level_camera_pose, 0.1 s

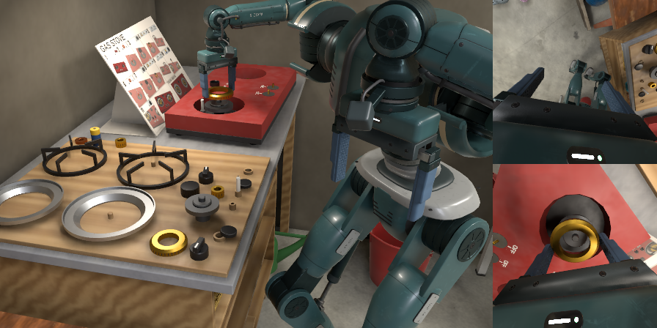R -81 464 1301, 1 100 0, -77 0 -63, 86. L 168 317 507, 0 100 0, -64 0 77, 110. Base. Camera 586, 0 48 88, 100 0 0
R480616575501600500423500437086 L542579377500600500436500577110 B500500500

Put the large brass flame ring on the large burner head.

R480617575501600500423500437076
